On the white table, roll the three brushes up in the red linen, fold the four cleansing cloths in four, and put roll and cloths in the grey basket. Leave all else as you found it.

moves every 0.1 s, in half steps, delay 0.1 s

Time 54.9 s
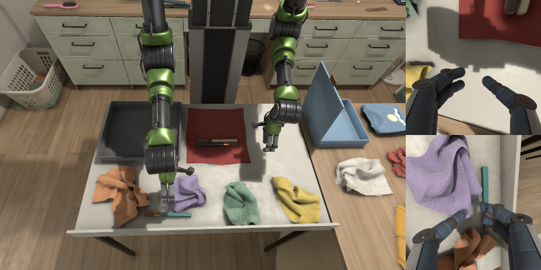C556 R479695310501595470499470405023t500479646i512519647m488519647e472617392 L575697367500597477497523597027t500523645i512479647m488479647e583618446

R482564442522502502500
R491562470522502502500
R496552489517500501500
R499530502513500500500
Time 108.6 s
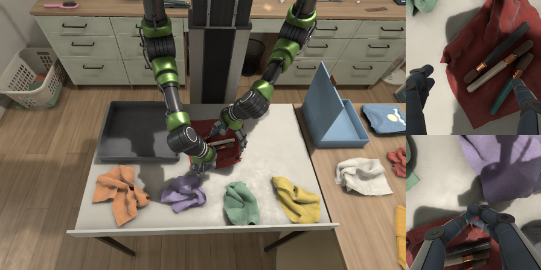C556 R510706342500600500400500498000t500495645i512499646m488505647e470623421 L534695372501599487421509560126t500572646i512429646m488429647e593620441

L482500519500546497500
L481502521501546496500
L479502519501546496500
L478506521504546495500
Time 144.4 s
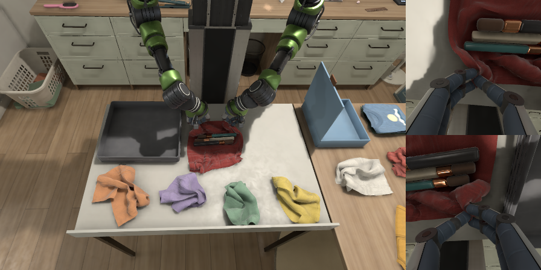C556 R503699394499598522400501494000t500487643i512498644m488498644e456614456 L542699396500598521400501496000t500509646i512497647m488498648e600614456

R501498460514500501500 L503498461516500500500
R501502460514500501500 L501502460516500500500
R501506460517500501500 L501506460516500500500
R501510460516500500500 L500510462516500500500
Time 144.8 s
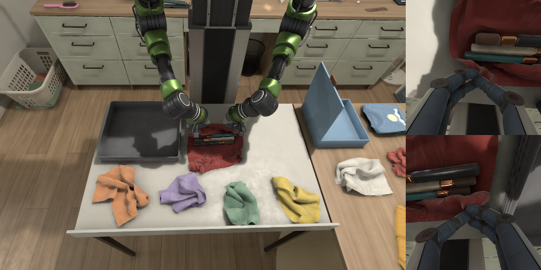C556 R503699388499595530400501494000t500487643i512498644m488498644e461618448 L542699390500595530400501496000t500509646i512497647m488498647e592618449

R501514460516500500500 L501512463516500500500
R501516463514500501500 L500516464514500501500
R500516464512500502500 L502516466513500500500
R501516467510500500500 L502518468510500500500
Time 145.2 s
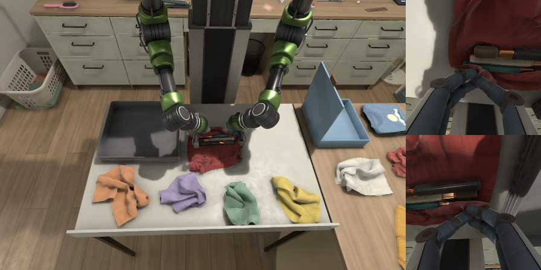C556 R503701382499593537400501494000t500487643i512498644m488498644e465620440 L543701385499593537400501496000t500509646i512497647m488498647e588620443

R500516472510500500500 L501516473508500499500
R502516478 L501514480507500501500
R501512486504500501500 L500512487
R501508493 L499508492
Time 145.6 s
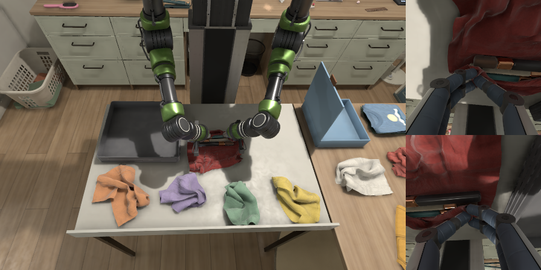C556 R503704377499591542400501494000t500487643i512498644m488498644e468622431 L543704380499591542400501496000t500509646i512497647m488498647e585622435

L500504497
hold
hold
hold
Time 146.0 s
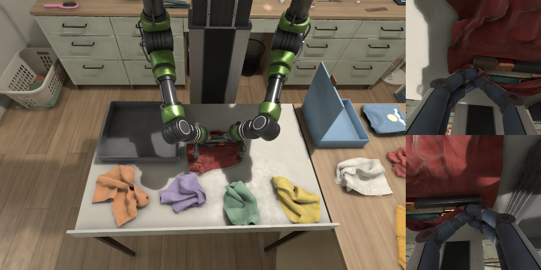C556 R503704377498591542400501494000t500487643i512498644m488498644e468622430 L543704380499591542400501496000t500509646i512497647m488498647e584622434

R499496502 L502498501
R498494503497500500500 L502496501497500500500
R495488503496500499500 L503490502494500501500
R492486507493500499500 L505486504493500499500
R491486505491500498500 L509486505493500499500
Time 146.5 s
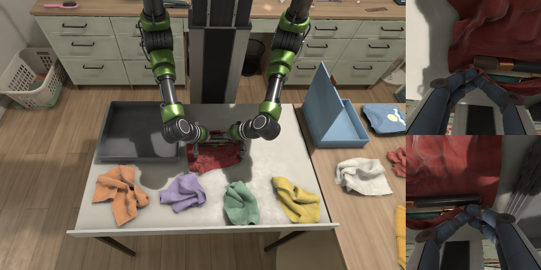C556 R503703377499591541400501494000t500487643i512498644m488498644e467622432 L543703380499591541400501496000t500509646i512497647m488498647e585622435

R488488506491500498500 L513488506493500499500
R488492503493500499500 L517494501492500501500
R487496500494500501500 L517496498492500501500
R488498498494500501500 L517498498
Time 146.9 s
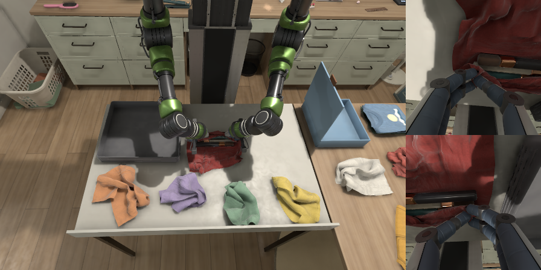C556 R501701377499593537400502494000t500487643i512498644m488498644e467621435 L545701380499593537400501496000t500509646i512497647m488498647e585621438

R488500498 L515500497496500499500
R491500498 L512500497
L510500497
L506500499498500499500
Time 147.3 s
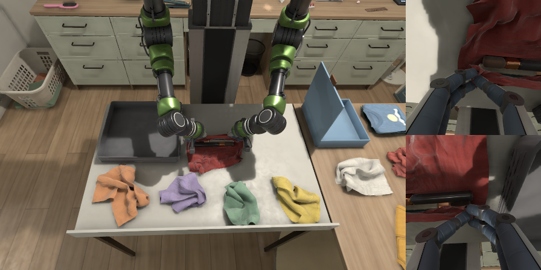C556 R499701377499594535400501494000t500487643i512498644m488498644e467621436 L547702379499594535400501496000t500509646i512497647m488498647e585621440

hold
hold
hold
R498500499 L501500498
R499500494 L501500493
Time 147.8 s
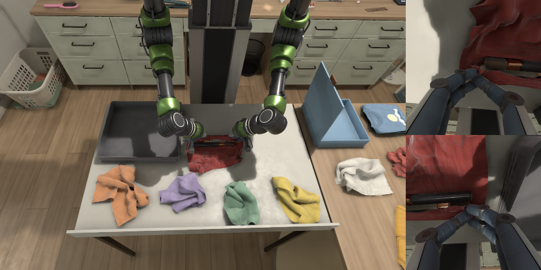C556 R499701377499594535400501494000t500487643i512498644m488498644e467621436 L548702379499594534400501495000t500509646i512497647m488498647e585621440

R497502490 L502502488503500500500
R500504487 L501502486
R498506486502500501500 L501504486504500501500
R500506484503500500500 L501506486504500501500
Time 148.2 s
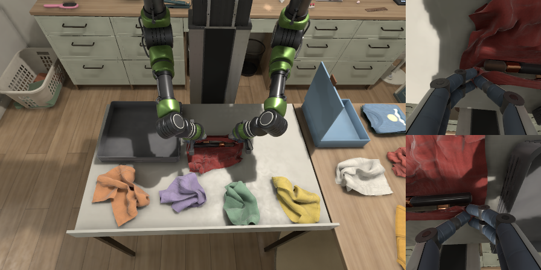C556 R499702375499594535400501494000t500487643i512498644m488498644e468621434 L548702377499594535400501495000t500509646i512497647m488498647e584621437

R500506484504500501500 L501506483504500501500
R500508484 L501508483504500501500
R500508484504500501500 L501508486504500501500
R500508484 L501508486504500501500
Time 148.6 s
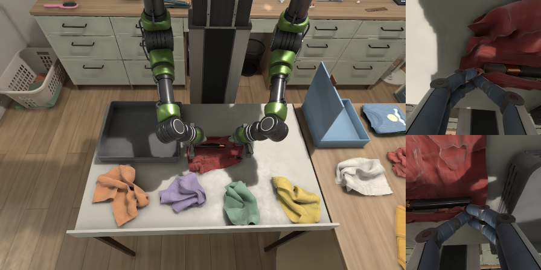C556 R499703372499593537400501494000t500487643i512498644m488498644e469622430 L548703374498593538400500495000t500509646i512497647m488498647e583622433

R500508487504500501500 L502508488504500498500
R500508487 L502508488504500498500
R500508490503500500500 L502508491
R499506494 L502506494
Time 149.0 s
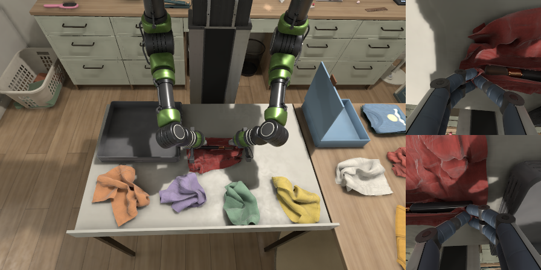C556 R499705370499592539400501494000t500487643i512498644m488498644e469622426 L548705372499592540400501495000t500509646i512497647m488498647e582622429

L501504498
L500500500500500500500
hold
hold
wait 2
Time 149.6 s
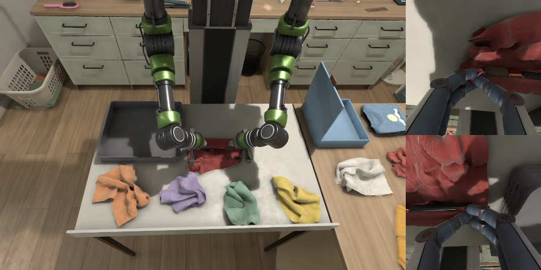C556 R499705369499592540400501494000t500487643i512498644m488498644e469622425 L548705371499591540400501495000t500509646i512497647m488498647e582622428

Rt500507497i500497498m500497498 Lt500487493i500510494m500510494
Rt500498500i500510501m500510501 Lt500500497i500496498m500495498
Rt500489502i500522502m500523502 Lt500514500i500481500m500485499
Rt500486502i500526502m500521502 Lt500518501i500482500m500481500
Rt500488502m500521501 Lt500517501i500480500m500479500
Rt500494501m500512501 Lt500510500i500489500m500486500
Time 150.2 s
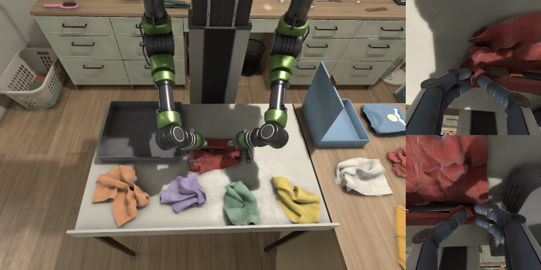C556 R499705369499592540400501494019t500479644i512515646m488514646e469622425 L548705371499591540400501495016t500519645i512485647m488487646e582622428

Lt500506500m500493500
Ri500502500
hold
hold
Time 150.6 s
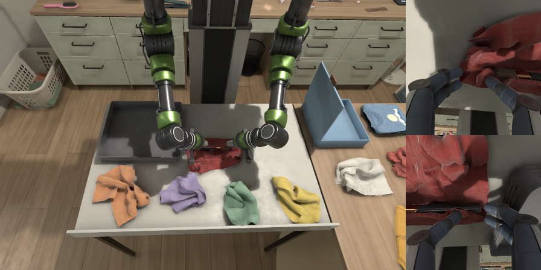C556 R499705369499592540400501494036t500473645i512526647m488526647e469622426 L548705371499591540400501495037t500529645i512474647m488474646e582622428

R500498497 L500498497
R499496489502498501500 L503496490
R500492484500498500500 L504492485497500500500t500499500
R500490484496500499500 L504490485494502501500
